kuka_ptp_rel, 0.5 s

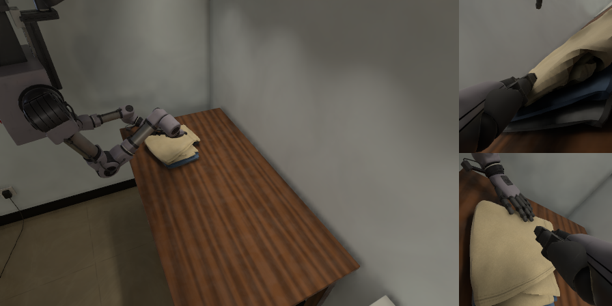R joints 15 -9 109 19 -101 -45, 490 -151 153, -2 -3 -100, 60 80 -4, 30, tips 55 104 74, 30 143 96, 5 154 102, -20 144 98, -44 122 85. L joints 10 6 78 62 -53 -69, 544 166 -5, 29 -31 -90, -62 66 -43, 29, tips 55 -104 75, 30 -143 97, 5 -154 102, -20 -145 98, -44 -122 85. Torso joints 487. Base. Camera 14 -1137 1015, 50 58 -64, 78 -63 4

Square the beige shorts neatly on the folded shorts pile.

R: GRIP(29.1)
L: PTP_REL {A1 0.81, A2 -0.24, A3 -1.87, A4 0.11, A5 0.63, A6 -0.94}
L: GRIP(28.9)
